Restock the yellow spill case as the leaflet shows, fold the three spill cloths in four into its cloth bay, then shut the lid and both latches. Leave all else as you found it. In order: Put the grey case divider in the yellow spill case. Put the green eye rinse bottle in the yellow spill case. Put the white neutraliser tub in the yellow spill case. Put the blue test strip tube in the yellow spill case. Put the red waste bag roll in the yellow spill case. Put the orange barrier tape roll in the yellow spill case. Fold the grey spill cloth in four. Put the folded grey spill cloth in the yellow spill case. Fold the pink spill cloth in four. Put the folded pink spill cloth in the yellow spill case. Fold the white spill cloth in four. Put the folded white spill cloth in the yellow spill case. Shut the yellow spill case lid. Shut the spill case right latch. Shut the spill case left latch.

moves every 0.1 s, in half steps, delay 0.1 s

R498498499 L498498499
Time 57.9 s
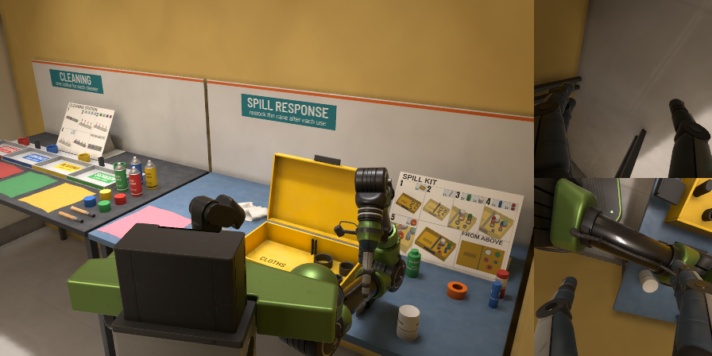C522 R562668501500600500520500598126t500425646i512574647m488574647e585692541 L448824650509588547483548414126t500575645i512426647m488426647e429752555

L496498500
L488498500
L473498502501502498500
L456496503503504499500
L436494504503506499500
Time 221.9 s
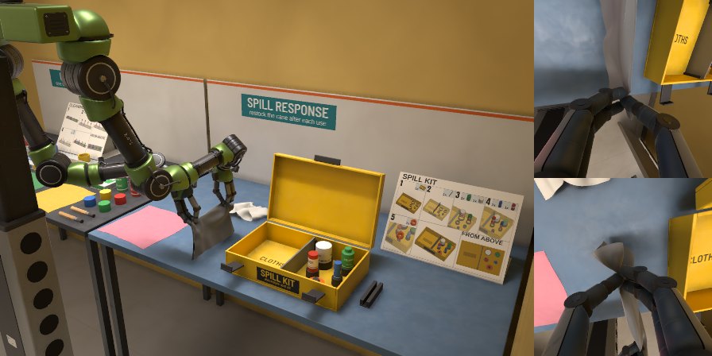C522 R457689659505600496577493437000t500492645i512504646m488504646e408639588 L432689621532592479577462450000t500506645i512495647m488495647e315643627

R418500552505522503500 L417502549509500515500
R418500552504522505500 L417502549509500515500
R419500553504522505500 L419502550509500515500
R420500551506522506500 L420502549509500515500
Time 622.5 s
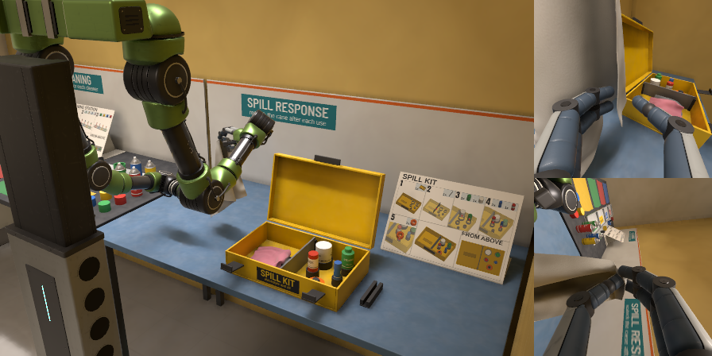C522 R460627666435511575493401508000t500494645i512502645m488504648e453636557 L454679656600508497497500400021t500520645i512481646m488481646e355639609

Lt500495500i500504500m500504500
Lt500495500i500504500m500504500
Lt500495500i500504500m500504500
Lt500495500i500504500m500504500
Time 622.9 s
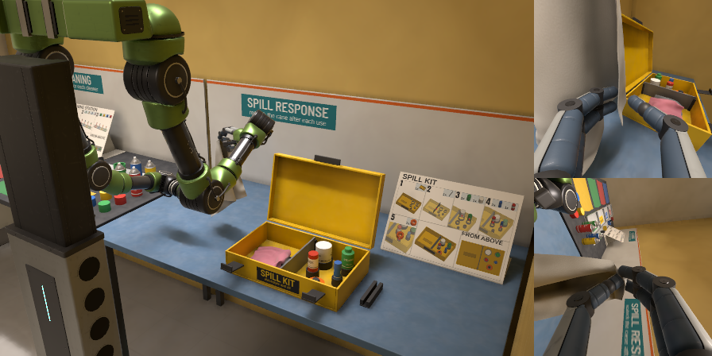C522 R460627666435511575493401508000t500494645i512502645m488504648e453636557 L454679656600508497497500400011t500514646i512486646m488486646e355639609

Lt500495500i500504500m500504500
Lt500495500i500504500m500504500
Lt500495500i500504500m500504500
Lt500495500i500504500m500504500
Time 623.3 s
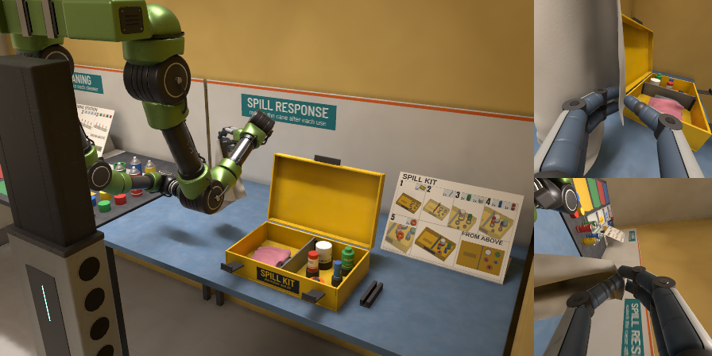C522 R460627666435511575493401508000t500494645i512502645m488504648e453636557 L454679656600508497497500400001t500508646i512490646m488490646e355639609

Lt500495500i500504500m500504500
Lt500495500i500504500m500504500
Lt500495500i500505500m500505500
Li500506500m500506500
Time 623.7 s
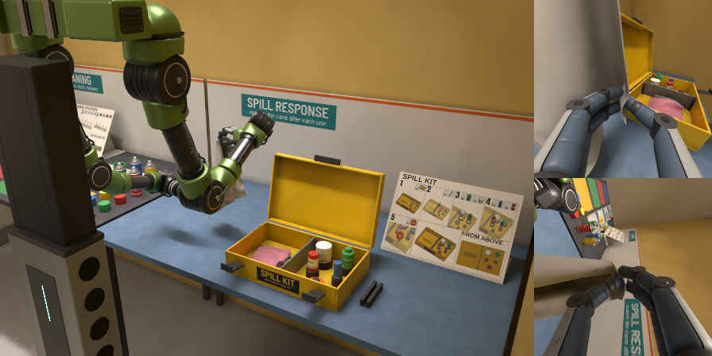C522 R460627666435511575493401508000t500494645i512502645m488504648e453636557 L454679656600508497497500400000t500505647i512492647m488492647e355639609

Lt500498498i500507499m500507499
Lt500495497i500504498m500504498
Lt500486493i500510495m500510495
Lt500478488i500515492m500515492
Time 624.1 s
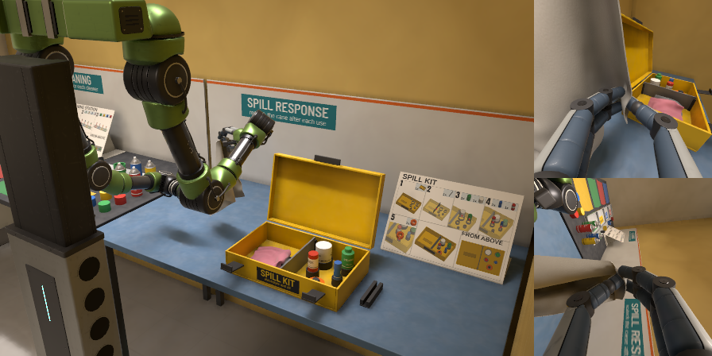C522 R460627666435511575493401508000t500494645i512502645m488504648e453636557 L454679656600508497497500400000t500506647i512494647m488494647e355639609

Lt500474485i500519490m500519490
Lt500476486
Li500518491m500518491
hold
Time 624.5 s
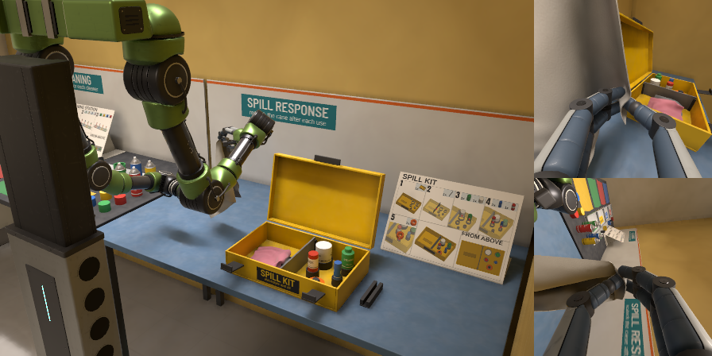C522 R460627666435511575493401508000t500494645i512502645m488504648e453636557 L454679656600508497497500400000t500503646i512494647m488494647e355639609

hold
hold
hold
hold
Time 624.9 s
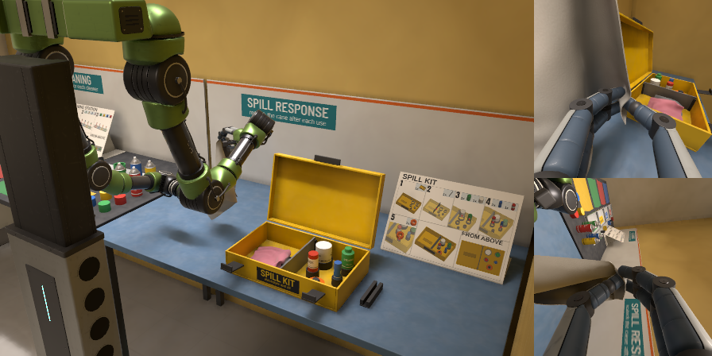C522 R460627666435511575493401508000t500494645i512502645m488504648e453636557 L454679656600508497497500400000t500503646i512494647m488494647e355639609

hold
hold
hold
hold
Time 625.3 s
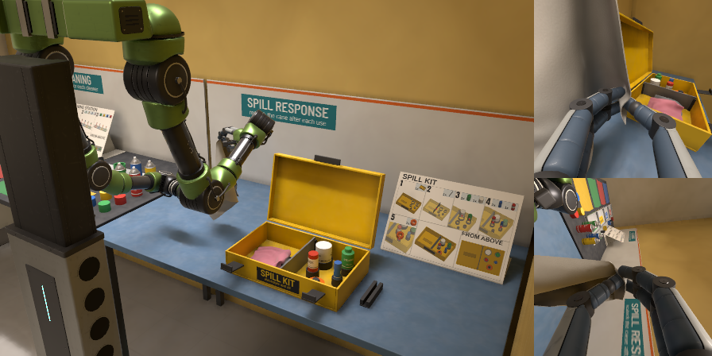C522 R460627666435511575493401508000t500494645i512502645m488504648e453636557 L454679656600508497497500400000t500503646i512494647m488494647e355639609

hold
hold
hold
hold
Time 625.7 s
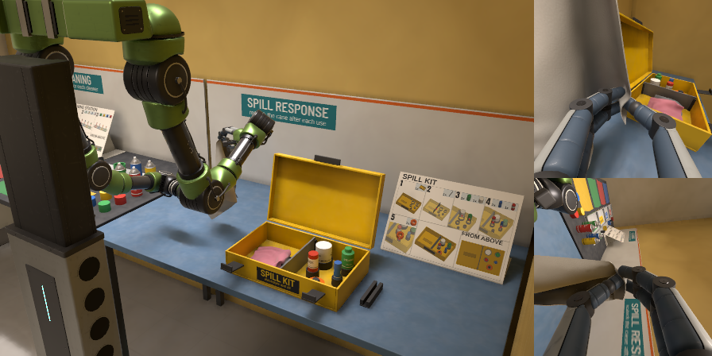C522 R460627666435511575493401508000t500494645i512502645m488504648e453636557 L454679656600508497497500400000t500503646i512494647m488494647e355639609

hold
hold
hold
hold
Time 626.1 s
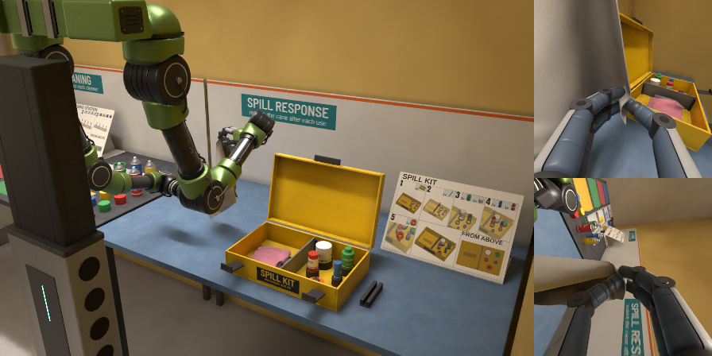C522 R460627666435511575493401508000t500494645i512502645m488504648e453636557 L454679656600508497497500400000t500503646i512494647m488494647e355639609

hold
hold
hold
hold
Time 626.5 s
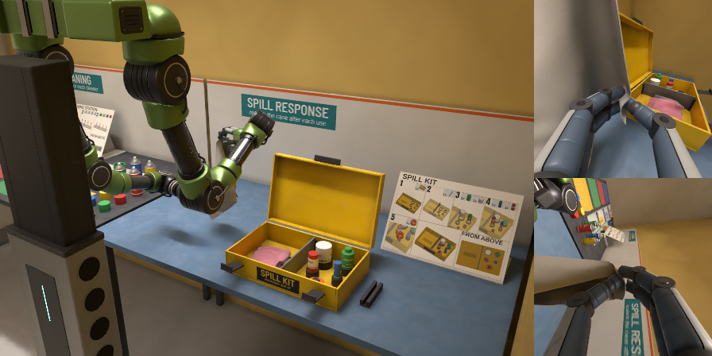C522 R460627666435511575493401508000t500494645i512502645m488504648e453636557 L454679656600508497497500400000t500503646i512494647m488494647e355639609

hold
hold
hold
L499498497502500501500
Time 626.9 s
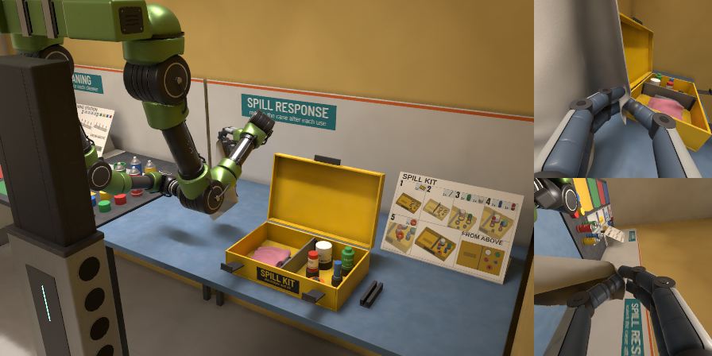C522 R460627666435511575493401508000t500494645i512502645m488504648e453636557 L454679656600508497497500400000t500503646i512494647m488494647e355639609

R499498494500502500500 L495496497503500502500
R498498492500504500500 L489494498507498504500
R500498486497510501500 L479490496511496509500
R498498480494514501500 L469484497518494513500
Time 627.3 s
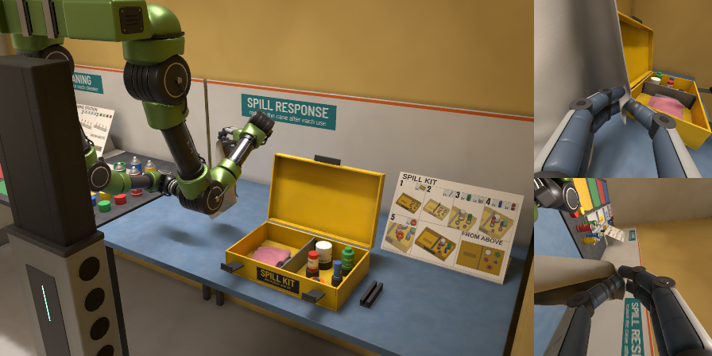C522 R461627665436511576493401508000t500494645i512502645m488504648e452637556 L452679656599511497497502400000t500503646i512494647m488494647e354640607

R500498474492518502500 L460478496523494519500
R498496470491522504500 L453474496528492523500
R499498468491524504500 L450472497531492526500
R500498467489524503500 L448472496532490527500
